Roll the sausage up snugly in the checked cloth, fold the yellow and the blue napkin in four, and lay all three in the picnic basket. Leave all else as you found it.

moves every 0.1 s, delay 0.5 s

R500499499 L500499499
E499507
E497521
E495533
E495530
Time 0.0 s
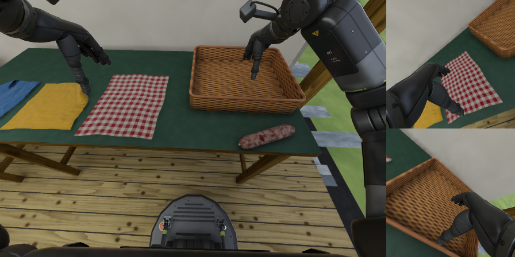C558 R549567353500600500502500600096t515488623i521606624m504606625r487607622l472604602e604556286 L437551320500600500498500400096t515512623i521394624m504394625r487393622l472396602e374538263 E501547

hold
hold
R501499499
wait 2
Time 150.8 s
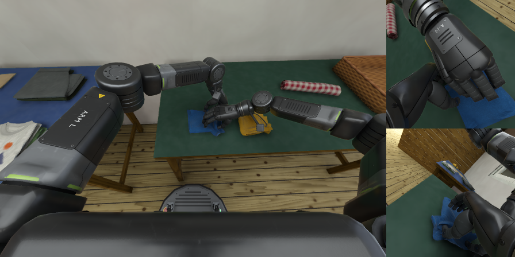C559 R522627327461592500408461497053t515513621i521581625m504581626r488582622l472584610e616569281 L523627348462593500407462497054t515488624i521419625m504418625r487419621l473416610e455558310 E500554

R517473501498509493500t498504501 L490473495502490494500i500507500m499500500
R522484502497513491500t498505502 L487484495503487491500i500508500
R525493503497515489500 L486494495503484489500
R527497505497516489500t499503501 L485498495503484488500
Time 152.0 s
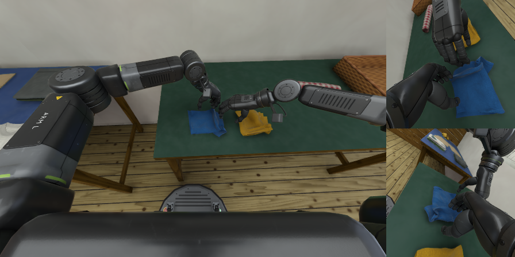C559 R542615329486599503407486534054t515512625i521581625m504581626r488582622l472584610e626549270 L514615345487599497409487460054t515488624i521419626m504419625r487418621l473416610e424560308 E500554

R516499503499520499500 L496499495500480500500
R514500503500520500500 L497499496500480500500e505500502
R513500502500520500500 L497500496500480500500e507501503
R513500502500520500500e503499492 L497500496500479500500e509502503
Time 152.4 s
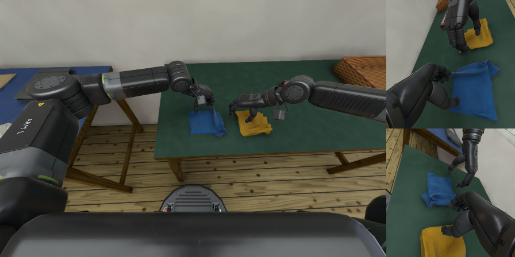C559 R553615331498600501417498556054t515512625i521581625m504581626r488582622l472584610e628545266 L510615343500600499421499439054t515488624i521419626m504419625r487418621l473416610e416562305 E500554

R514499502500520500500 L498500496500479500500e510503503
R514499503500520500500 L498499496500480500500
R513500502500520500500 L498500496500480500500
R513500503500521499500 L497500496500480500500
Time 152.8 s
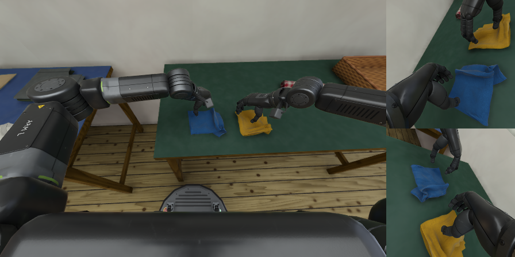C559 R559615333499600500435499576054t515512625i521581625m504581626r488582622l472584610e630545262 L509615342500600500440500420054t515488624i521419626m504419625r487418621l473416610e417563306 E500554

R513500503500520499500 L497500496500480500500
R513499503500520500500 L497500496500480500500
R512499502500518500500 L498500496500482500500
R509499501500514500500 L498500497500486501500
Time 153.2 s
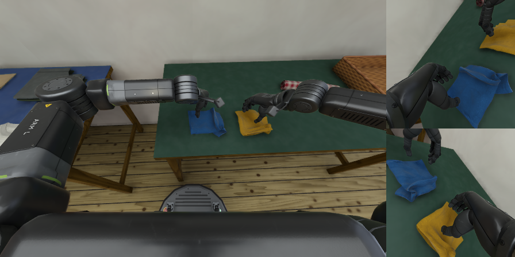C559 R565616334499600500458499591054t515512625i521581625m504581626r488582622l472584610e631546260 L508615341500600500465500406054t515488624i521419626m504419625r487418621l473416610e421564307 E500554

R505499500500508500500 L498499498500492501500
L499499498
hold
R499499499
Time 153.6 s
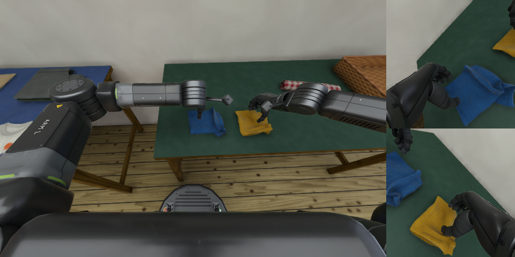C559 R571616335499600500485500599054t515512625i521581625m504581626r488582622l472584610e631547259 L507616339501600500493500400054t515488624i521419626m504419625r487418621l473416610e426566308 E500554

hold
hold
hold
R498499499
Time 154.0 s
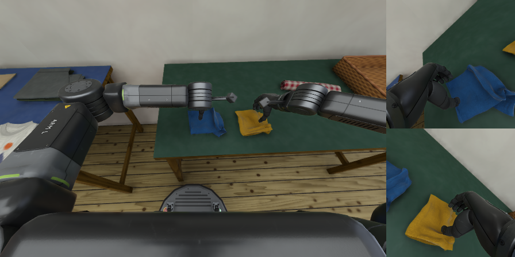C559 R573616336499600500495500600054t515512625i521581625m504581626r488582622l472584610e631547259 L507616339500600500503500400054t515488624i521419626m504419625r487418621l473416610e428567308 E500554

hold
R498499499
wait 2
R496498499500496500500t500505500i500495500m500495500r500495500l500497499 L498499501501503499500t500495500i500505500m500505500r500505500l500503500e496496500
R492498498501491500500 L498498502501508499500
R488498497502486500500i500495500m500494500r500495500l500497500 L497498503501512499500i500505500m500505500r500505500l500503500
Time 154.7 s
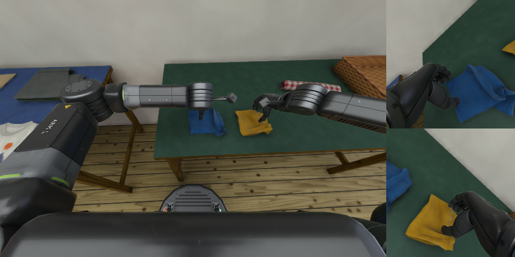C559 R572616336499600500495500600054t515512625i521581625m504581626r488582622l472584610e631547259 L507616339500600500503500400054t515488624i521419626m504419625r487418621l473416610e428567308 E500554

R486498496502482501500t500504500i500496500m500496500r500496500l500495500 L496499504501515499500t500496500i500504500m500504500r500504500l500503500
R486498496502480501500i500498500m500499500e499496500 L496499505502516499500t500498500i500502500m500501500l500505500
R486498497502480501500t501514498i500493499m500496499e499495501 L496499505502516499500t501487498i499507499m500504499
R485498497501480501500t500502500i500499500m500499500 L497499504502516499500t500499500i500501500m500501500l500502500
R485499496501480501500 L496499505502517499500t500490498i500506499m500504499
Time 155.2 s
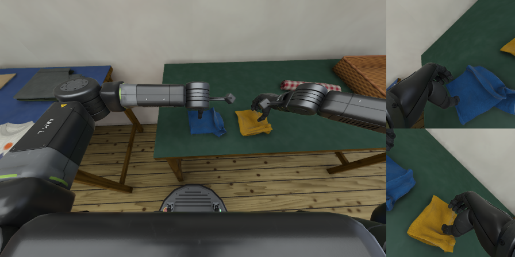C559 R570616335499600501484499599045t515516625i521577625m504576626r488577622l472581609e631547259 L507615340501600501493501400045t515483625i521423626m504424625r487423621l473419610e425565308 E500554

R485498496502480501500 L496498505502517499500t499504500i500498500m500499500
R485498496502480501500 L496498505502516499500t499504500e486494495
R485498497502480501500 L497498505502516499500
R486498497502481501500 L497498505502516498500
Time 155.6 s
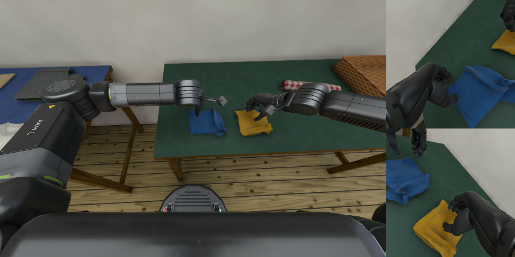C559 R564615334497600503458496590031t516525624i521571625m504572625r488574622l472576609e631545259 L506615342502600503471503404032t516475624i521429625m504427625r487426621l473424610e418564306 E500554

R486499497502481501500 L497500504501516498500
R485499497502480501500 L498499504501516499500
R485499497502480501500 L501499504502516499500
R485499497502480500500 L503499503502517499500
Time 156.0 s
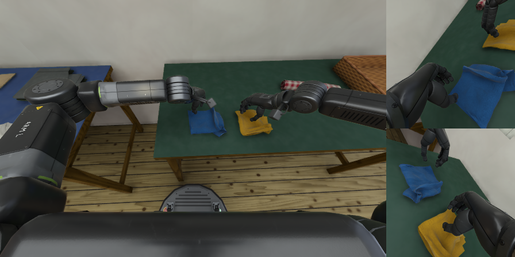C559 R559615333495600504435494575038t515521625i521573625m504573626r488574622l472576609e630544261 L505615345504600505450506414037t515479624i521427625m504427625r487426621l473424610e413563304 E500554

R482500496502480499500 L507501503501518500500
R478501496503480498500 L511501503500518502500
R474501496504480497500 L517501503499519502500
R474501497504481496500e485499523 L520501503499519503500
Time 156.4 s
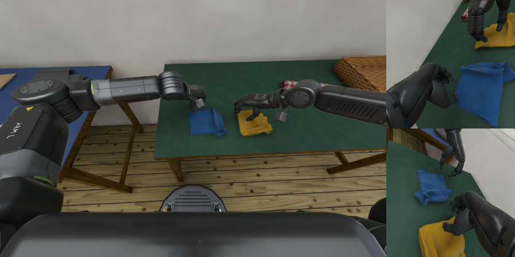C559 R553616333492600505417491555038t515521625i521573625m504573626r488574622l472576609e628545265 L505615347507600506432509427038t514480624i521427625m504426625r487426621l473424610e409562303 E500554

R473502496504481495500e483497525 L523502502499519503500
R473502497505482495500e482498524 L524502501499519503500e531501510
R473503496504482495500e481501524 L525503501499519503500
R474501497504482496500e481501522 L524500502499519503500
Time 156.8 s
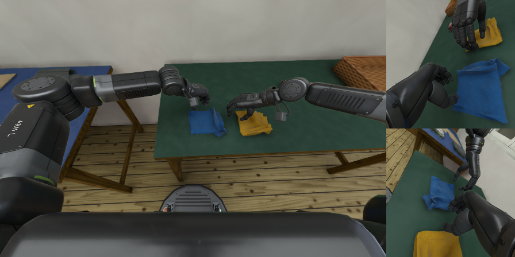C559 R545616332493600507405491530038t515521625i521573625m504573626r488574622l472576609e625547272 L509616348506600504416507446038t514480624i521427625m504426625r487426621l473424610e413560304 E500554

R479502496503485497500e485501517 L520502500499515502500
R484501498503489498500 L514501499499511501500
R491500498 L507500499500506500500
hold
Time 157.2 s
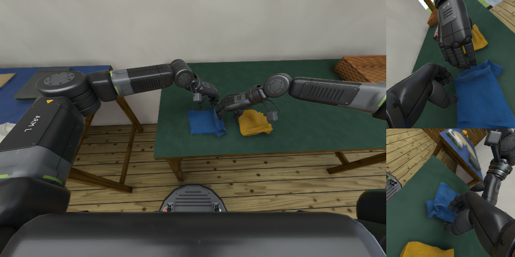C559 R535617331498599511400497504038t515521625i521573625m504573626r488574622l472576609e618546281 L519617349502600501405503470038t514480624i521427625m504426625r487426621l473424610e425560308 E500554

R499499499500500500500
hold
R499499499
R499501499t500502500i500499500m500499500r500497500l500497500 L499501499r500503500l500503500
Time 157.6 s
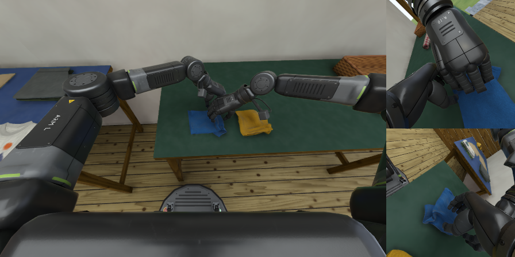C559 R528618330499599514401501488038t515521625i521573625m504573626r488574622l472576609e613546287 L525618349500600499401500486038t514480624i521427625m504426625r487426621l473424610e434563309 E500554

R499505499t500509498i500496499m500497499 L498505499t501492499i500504500m500502500
R499510499t500503500i500499500m500499500 L498511499t501499500i500501500r500502500l500500499
R499514499t500508498i500496499m500497499 L498515499t501494500i500503500l500501500
R500517499t500497500i500500501m500499500 L499517499t501484496i500509498m500505499
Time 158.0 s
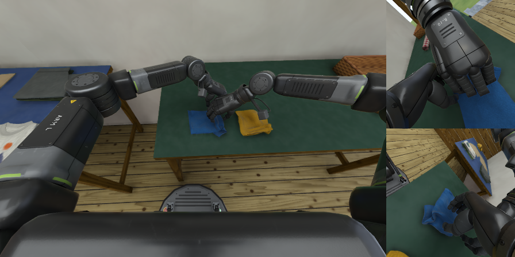C559 R528618330499599514401500488038t515521625i521573625m504573626r488574622l472576609e613546287 L526618349501600499401500487038t514480624i521427625m504426625r487426621l473424610e435563309 E500554

R500518499 L499517499t500498500i500501500m501500500l500501500
R499515499t500495501 L499515499t499505502i500498501m500500501
R499511499 L499511499t499510502
R499507499 L499507499t500506501
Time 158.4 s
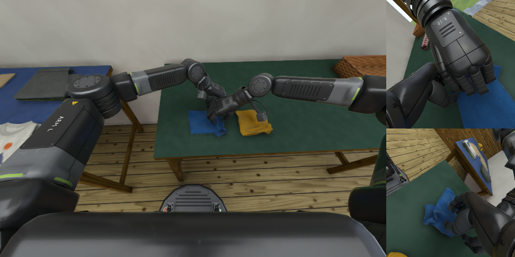C559 R528622330499599514401500488030t515526624i521571625m504571625r488571622l472573609e612548287 L525622349500600499401500487033t515476624i521429625m504428625r487429621l473426609e435565309 E500554

Rm500501500 Li500499500
hold
hold
hold
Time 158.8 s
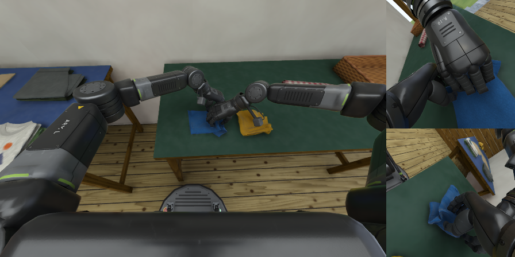C559 R528628330499599514401500488032t515523624i521571626m504570625r488571622l472573609e611552288 L525629349500600499401500487031t515475624i521430626m504429625r487429621l472427609e435569308 E500554

Rt500505500i500493499m500496500r500494500l500495500 Lt500495500i500506500m500506500r500505500l500505500
hold
Ri500494500m500496500r500494499l500495500 Lt500495500i500506500m500506500r500505500l500505500
Rt500504500i500496500m500496500r500494499l500495500 Lt500496500i500506500m500506500r500505500l500505500
Rt500504500i500496500m500496500r500494500l500495500 Lt500496500i500506500m500506500r500505500l500505500
Rt500504500i500495500m500496500l500495500 Lt500496500i500506500m500506500r500505500l500505500
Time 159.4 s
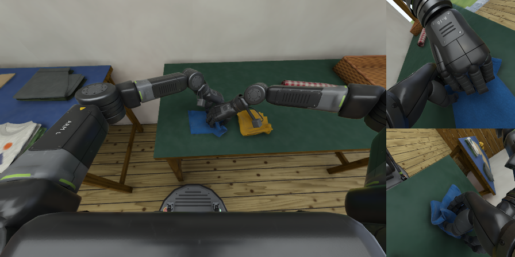C559 R528629330499599514401500488033t515523624i521571626m504571625r488571622l472573609e611553288 L525630349500600499401500487033t515477624i521429626m504429626r487429621l472427609e436570308 E500554

Rt500504500i500495500m500495500r500496500l501495500 Lt500496500i500507500m500506500r500505500l500505500
Rt500504500i500495500r500495500l501495500 Lt500496500i500507500m500506500r500505500l500505500
Rt500504500i500494500m500495500r500495500l500495500 Lt500496500i500507499m500506499r500505500l500505500
Rt500504500i500494500m500495500r500495500l500495500 Lt500495500i500507499m500506499r500505500l500505500
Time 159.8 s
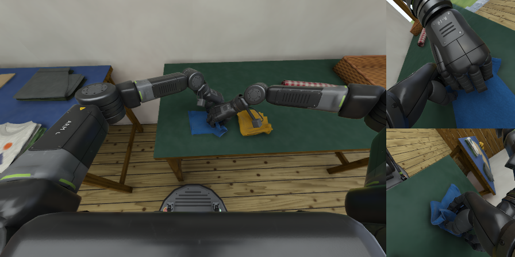C559 R528629330499599514401500488020t515529624i521563625m504566625r488563621l472566609e611553288 L525629349500600499401500487019t515471624i521437626m504437626r487436621l472434609e436570308 E500554

Rt500505500i500494500m500495500r500495500l500495500 Lt500495500i500506499m500506500r500505500l500505500
Rt500506500i500493499m500495500r500495500l500495500 Lt500495500i500505499m500505500r500505500l500505500
Rt500507500i500492498m500495500r500494500l500495500 Lt500493499m500505499r500505500l501505500
Rt500508499m500495500r500494499l500495500 L499499499t500490497i499506498r500506500l501505500
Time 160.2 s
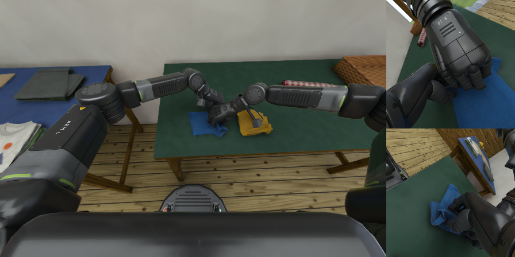C559 R528629330499599514401500488011t515533624i521557626m504560625r488557622l473560609e611553288 L525629349500600499401500487007t515466624i521445626m504445626r487442622l472440609e436570308 E500554

Rt500504499i500496499m500494500r500496499 Lt502477491i498513494m501507496
Ri499497499m500494500 Lt503466484i498520491m502510494
Rt501515496i499493498m500498499 Lt504463482i498522490m502511494l500501500
Rt503529490i498486494m501495496
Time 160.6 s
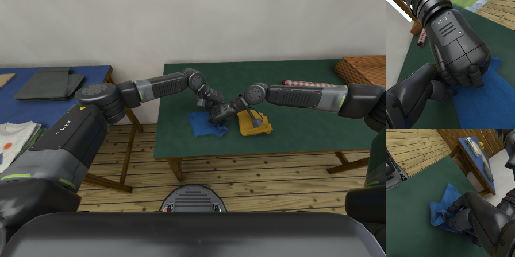C559 R528629330499599514401500488004t515535626i521553627m504555625r488552622l472554609e611553288 L525629349501600499401500486001t515465626i521449626m503450626r487448622l472446609e436570308 E500554

Rt505540482i498480491m501492494 Lm500511494
Rt505541480i497478490
hold
hold
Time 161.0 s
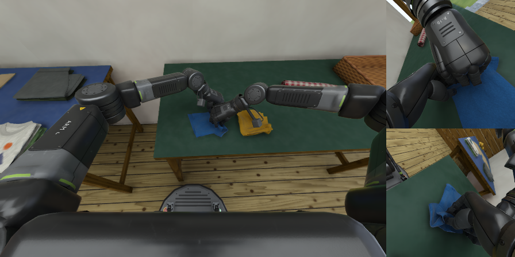C559 R528629330499599514401500488002t514534626i521551626m504550626r487548622l472549609e611553288 L525629349500600499401500487000t515464625i520449626m504450626r487453622l473451609e436570308 E500554

hold
hold
R498495499e498494502 L498494499
R497489498 L497488499
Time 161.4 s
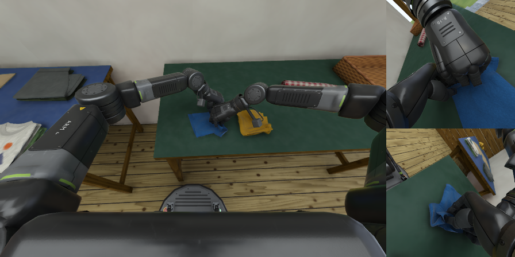C559 R528629330499599514401500488000t514537626i522551626m503551626r487548622l472549609e611553288 L525629349500600499401500486000t516464625i521449626m503450626r487453622l473451609e436570308 E500554

R495483498 L495482499e495487502
R494478498 L494479498
R495476499 L494477498
R496476499 L495476498
R497471499 L497471499
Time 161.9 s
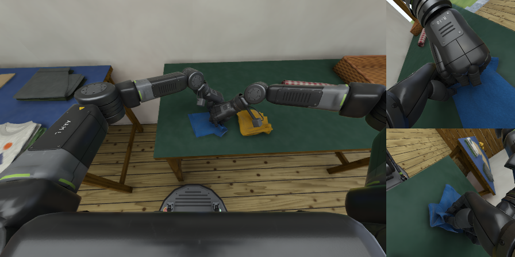C559 R528627330499599514401500488000t514537626i522551626m503551626r487548622l472549609e611550288 L525627349500600499401500486000t516464625i521449626m503451626r487453622l473451609e435569308 E500554

R497466499 L498466499
R497463499e501482497 L498463499
R498463499 L498463499
R498462499 L498462499
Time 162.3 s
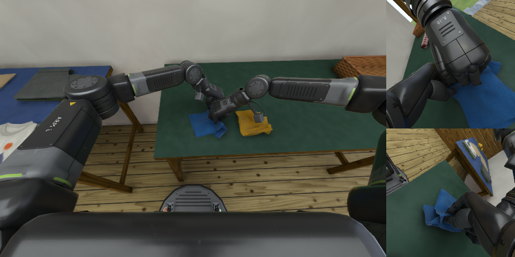C559 R526619330499599514401500488000t514537626i522551626m503551626r487548622l472549609e611547288 L523619349501600499401500486000t516464625i521449626m503451626r487453622l473451609e432563309 E500554

R498464499 L498464499e500479501
R499471499 L498471499
R499479499 L499479499
R499489499 L499489499
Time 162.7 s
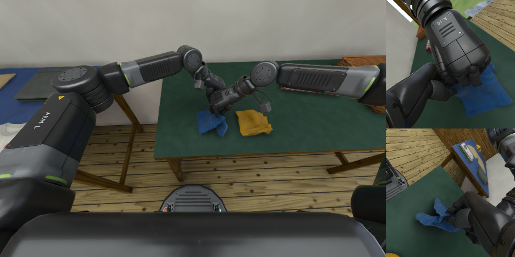C559 R526606330499599514401500488000t514537626i522551626m503551626r487548622l472549609e612541287 L522606349501600500401500486000t516464625i521449626m503451626r487453622l473451609e431557309 E500554

hold
hold
hold
hold
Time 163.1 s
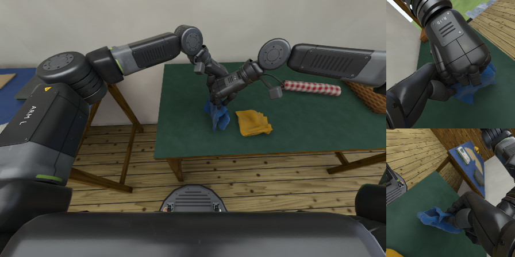C559 R525594330499599514401500488000t514537626i522551626m503551626r487548622l472549609e612536285 L522594349501600499401500486000t516464625i521449626m503451626r487453622l473451609e430550310 E500554

hold
hold
hold
hold
